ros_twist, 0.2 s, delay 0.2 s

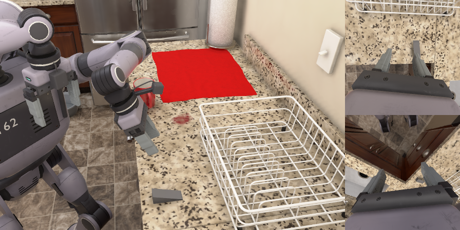R 341 7 245, 0 0 -100, 0 100 0, 94. L 522 141 140, 37 26 -89, 57 -82 0, 56. Camera 931 -332 678, -48 65 -59, 81 58 0

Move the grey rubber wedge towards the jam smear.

right_twist: {linear: {x: 0.000, y: 0.000, z: 0.000}, angular: {x: 0.00, y: 0.00, z: 0.00}}
right_gripper: {position: 0.094}
left_twist: {linear: {x: 0.068, y: -0.074, z: -0.145}, angular: {x: -0.02, y: 0.09, z: 0.28}}
left_gripper: {position: 0.056}
